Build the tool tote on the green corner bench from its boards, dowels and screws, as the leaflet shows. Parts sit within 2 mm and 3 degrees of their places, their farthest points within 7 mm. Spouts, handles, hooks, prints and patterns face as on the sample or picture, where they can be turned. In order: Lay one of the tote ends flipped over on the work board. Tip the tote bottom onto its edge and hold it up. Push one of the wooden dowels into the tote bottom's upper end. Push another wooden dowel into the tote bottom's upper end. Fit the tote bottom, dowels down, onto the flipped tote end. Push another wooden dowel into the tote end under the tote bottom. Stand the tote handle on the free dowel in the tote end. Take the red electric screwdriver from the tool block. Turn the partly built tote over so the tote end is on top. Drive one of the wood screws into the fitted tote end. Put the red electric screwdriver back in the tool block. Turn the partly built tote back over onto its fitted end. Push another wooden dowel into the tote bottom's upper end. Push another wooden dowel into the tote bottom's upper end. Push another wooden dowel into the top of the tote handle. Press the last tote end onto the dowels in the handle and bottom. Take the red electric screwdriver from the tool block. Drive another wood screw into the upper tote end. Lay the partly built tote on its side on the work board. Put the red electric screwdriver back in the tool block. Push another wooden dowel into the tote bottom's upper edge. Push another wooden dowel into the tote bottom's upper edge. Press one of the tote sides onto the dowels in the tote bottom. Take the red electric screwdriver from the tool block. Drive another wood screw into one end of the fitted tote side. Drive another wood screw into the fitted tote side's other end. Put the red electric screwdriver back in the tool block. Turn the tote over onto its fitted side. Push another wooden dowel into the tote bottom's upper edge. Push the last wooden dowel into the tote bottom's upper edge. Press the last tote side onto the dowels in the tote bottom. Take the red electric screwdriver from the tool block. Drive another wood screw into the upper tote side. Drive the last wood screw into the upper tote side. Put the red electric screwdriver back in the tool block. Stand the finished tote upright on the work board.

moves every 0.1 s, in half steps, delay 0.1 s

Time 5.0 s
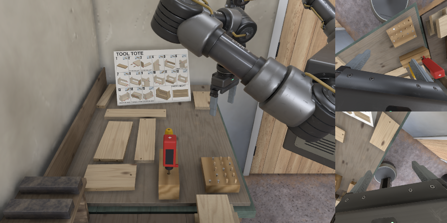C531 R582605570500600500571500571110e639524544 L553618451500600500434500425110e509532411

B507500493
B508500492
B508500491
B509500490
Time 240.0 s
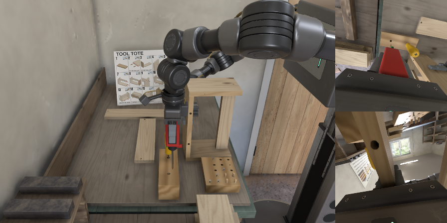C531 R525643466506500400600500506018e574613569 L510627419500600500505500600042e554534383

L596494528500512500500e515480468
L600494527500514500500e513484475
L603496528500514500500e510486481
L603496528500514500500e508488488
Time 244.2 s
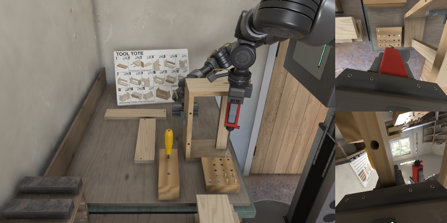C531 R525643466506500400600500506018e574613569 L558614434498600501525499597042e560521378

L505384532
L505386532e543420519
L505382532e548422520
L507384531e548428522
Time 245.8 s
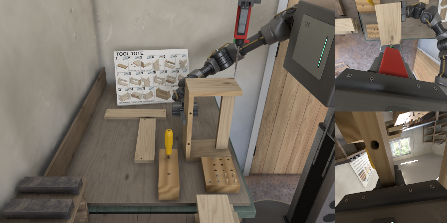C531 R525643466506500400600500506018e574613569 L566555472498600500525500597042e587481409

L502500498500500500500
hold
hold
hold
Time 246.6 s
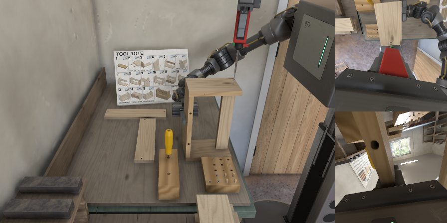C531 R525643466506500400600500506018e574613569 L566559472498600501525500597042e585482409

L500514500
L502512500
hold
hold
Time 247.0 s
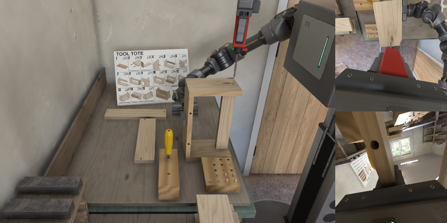C531 R525643466506500400600500506018e574613569 L565562472498600501525500597042e583484409

L500498500
hold
hold
L502508500
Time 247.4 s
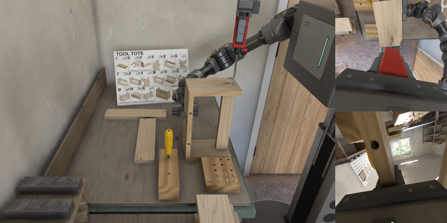C531 R525643466506500400600500506018e574613569 L565562472498600501525500597042e582484410

L502516500
L500520500
L500516500
L500516500
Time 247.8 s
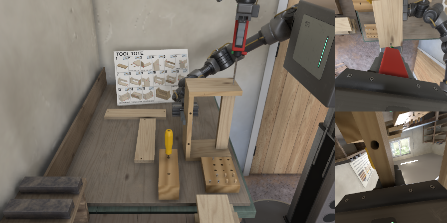C531 R525643466506500400600500506018e574613569 L565565472498600500525500597042e581486410

L500518500
L500522500
L498524500
L500526498
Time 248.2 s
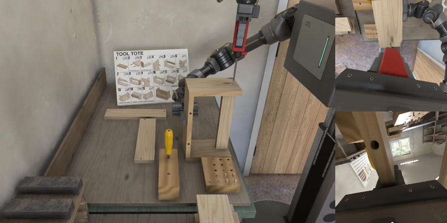C531 R525643466506500400600500506018e574613568 L566566472498600501525500597042e580486410

hold
hold
L498526500
hold
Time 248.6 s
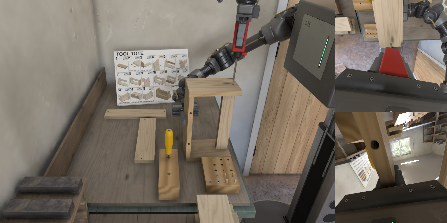C531 R525643466506500400600500506018e574613568 L566566472498600501524500597042e580486409

hold
hold
L498526498
hold
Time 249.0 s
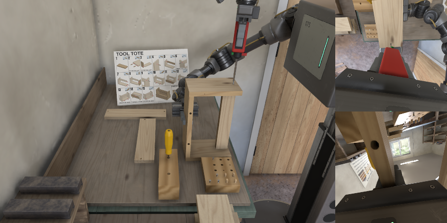C531 R525643466506500400600500506018e574613569 L566566472498600500524500597042e580486410

hold
L500524500
L500524500
hold
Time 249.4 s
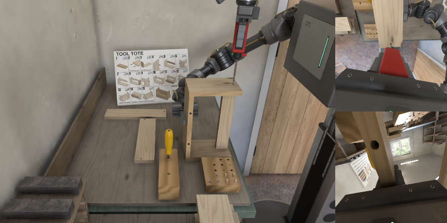C531 R525643466506500400600500506018e574613569 L566567472498600501524500597042e580487410

L498524500
hold
hold
L498524500
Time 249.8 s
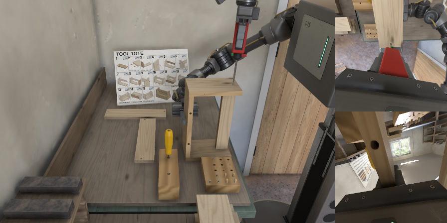C531 R525643466506500400600500506018e574613569 L566567472498600500524500597042e580487410

hold
hold
hold
L500522500
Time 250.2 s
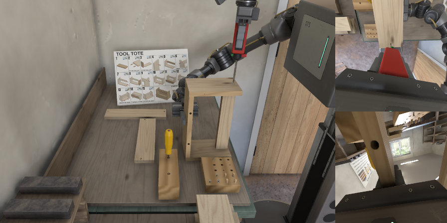C531 R525643466506500400600500506018e574613569 L566567472498600500524500597042e579487410

L500522500
hold
L498522500
L498522500
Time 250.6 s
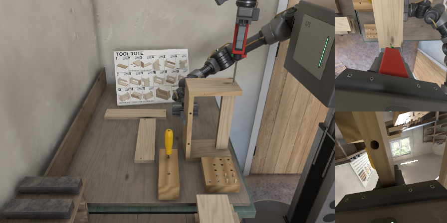C531 R525643466506500400600500506018e574613569 L566568472498600500524500597042e579487410

hold
L500522500
hold
hold
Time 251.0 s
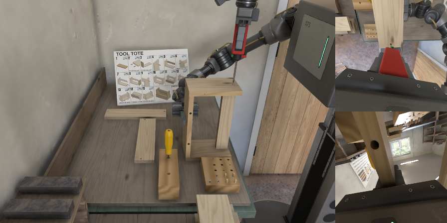C531 R525643466506500400600500506018e574613569 L566568472498600500524500597042e579487410

L498522500
hold
hold
hold
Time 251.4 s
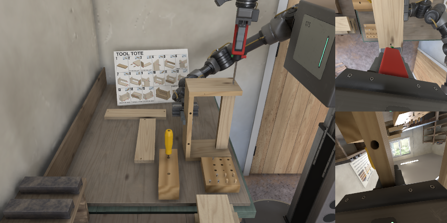C531 R525643466506500400600500506018e574613569 L566568472498600500524500597042e579487410

hold
L500520500
hold
L500522500
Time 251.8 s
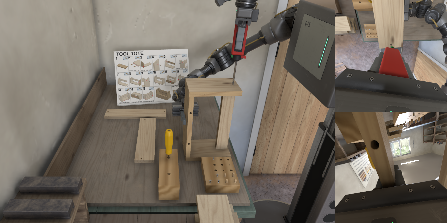C531 R525643466506500400600500506018e574613569 L566569472498600500524500597042e579488410

L498524500
hold
L498524500
L500524500
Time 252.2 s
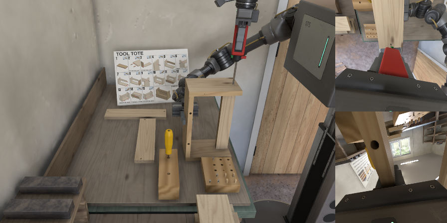C531 R525643466506500400600500506018e574613569 L566569472498600500524500597042e578488410

L500524500
hold
L498524500
L498524500
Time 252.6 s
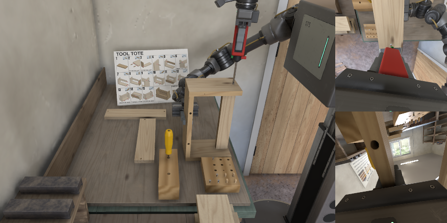C531 R525643466506500400600500506018e574613569 L566569472498600500523500597042e578488410

hold
L500524500
hold
L500524500
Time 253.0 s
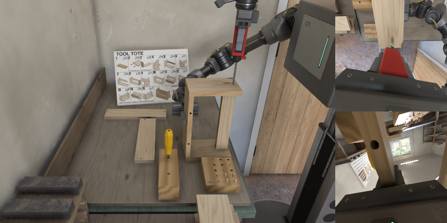C531 R525643466505500400600500505018e574613569 L566570472498600500523500597042e578488410

L498524500
hold
L498524500
hold
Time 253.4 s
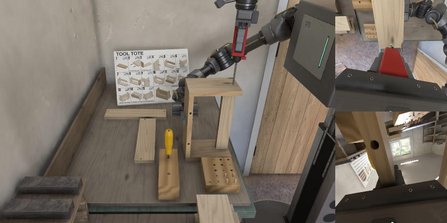C531 R525643466505500400600500505018e574613569 L566570472498600500523500597042e578488410

L500524500
hold
L500524500
hold
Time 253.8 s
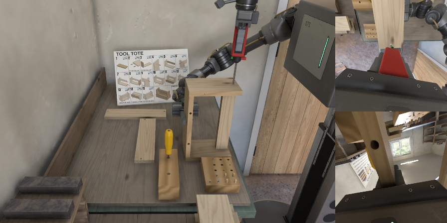C531 R525643466505500400600500505018e574613569 L566570472498600500523500597042e578488410

L498524500
L498524500
hold
L500524500
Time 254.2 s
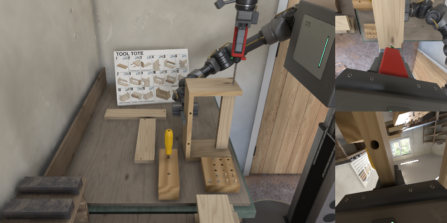C531 R525643466505500400600500505018e574613569 L566570472498600500522500597042e578489410

hold
hold
hold
L498526500
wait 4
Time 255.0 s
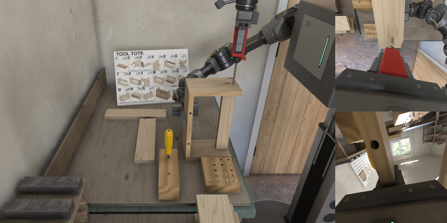C531 R525643466505500400600500505018e574613569 L566570472498600500523500597042e578489410

L498524500
L498514500
L498506500
L500502500
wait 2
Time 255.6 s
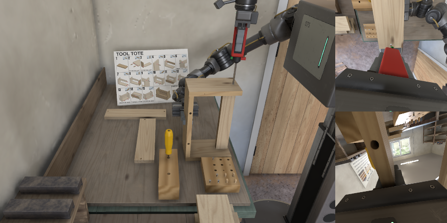C531 R525643466505500400600500505018e574613569 L565570472499600500524500597042e578489410

hold
hold
hold
L498486498
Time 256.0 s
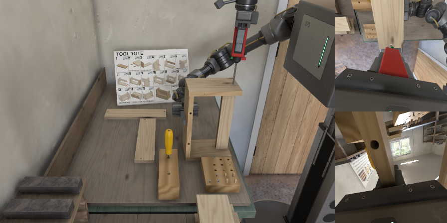C531 R525643466506500400600500506018e574613569 L566570472498600500525500597042e578489410

L490470492500500500500
L464472467500496500500
L437486440500494502500e503496458
L421496423500492500500e497502449
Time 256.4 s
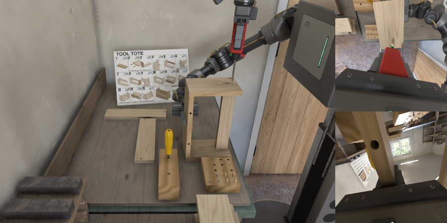C531 R525643466506500400600500506018e574613569 L564567471498600500525500597042e579487408

L416500420500492500500e494506454
L417506422500492500500e491512459
R500496500 L419516424500490502500e486518464
R500480500 L422534425498490502500e478528466
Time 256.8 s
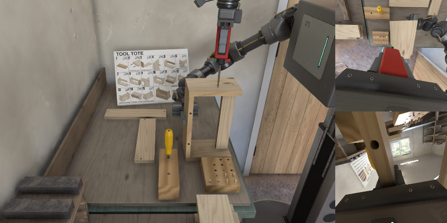C531 R525643466506500400600500506018e574613569 L546567455499600501519500598042e578488398

R502460500 L427550432498492500500e471534472
R503444497503500503500 L435566439500492500500e465544473
R508440492508498506500e487466525 L443578445500490502500e463550473
R514452482516496517500e478456519 L450586450500490502500e462556476
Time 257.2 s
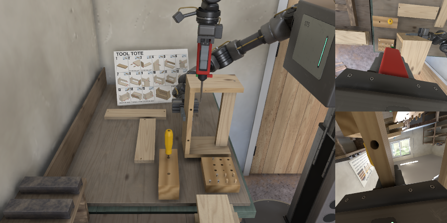C531 R525637466505502400600502505018e574610572 L531576441499600500513500599042e572495392

R519466475524494525500e472448512 L450590452500492502500e461558480
R522480472529494530500 L453592453500492500500
R521480475531492530500 L453590455500492502500
R523478476531490530500 L453588455500492502500
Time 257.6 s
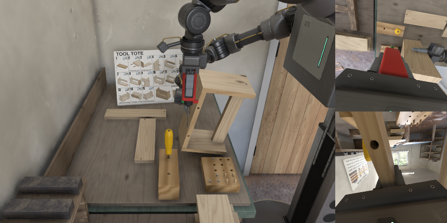C531 R528631461506520402597520510018e569600575 L520595430499600500507500600042e564507388

R523478474529488528500 L453588457500492502500
R523480474529486528500 L453590457500492502500e465578491
R521482477531484528500 L459590462498494500500e470580492
R518492482532482526500 L474576475500496500500e477564497
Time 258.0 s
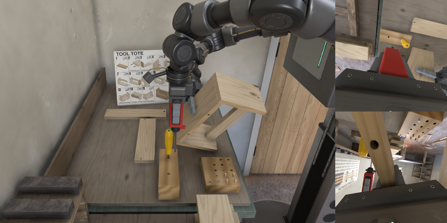C531 R532627456505543410589539524018e562589572 L510613421498600500501500600042e558521385

R516504488532480524500 L488556490500498502500e485544499
R511516495532478524500 L498526500e494520499
R509528502532478524500 Le498506500
R505536505533478521500 L505496503
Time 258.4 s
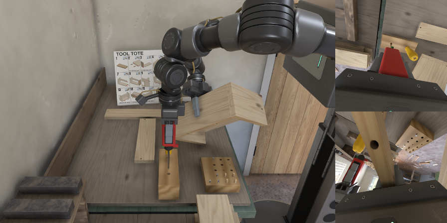C531 R535629453506564423575548546018e555576564 L506626418498600500499500600042e554531385

R504542507533476519500
R502544508535474521500
R500544510535474519500
R502542510535474517500
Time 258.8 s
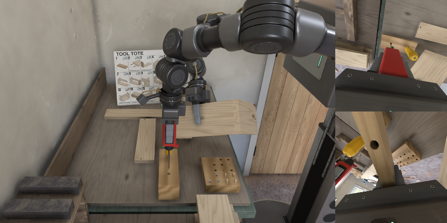C531 R535638454505581441556547568018e550569553 L506626418498600500499500600042e554531384

R503542512534472515500
R504542509536470514500
R502540510538470512500
R502540510537470510500
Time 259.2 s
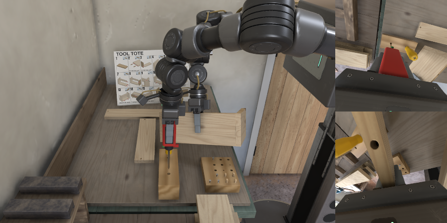C531 R535648455504592462534535587018e548564539 L506626418498600500499500600042e554531384

R500540510537470508500
R502536510537470508500e513484401
R502532510533472509500e514488407
R502524508526478508500
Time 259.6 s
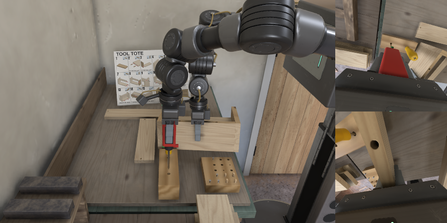C531 R535657457503599485512514598018e549562520 L506626418498600500499500600042e554531384

R499514506520486506500
R501504506513494503500
hold
hold
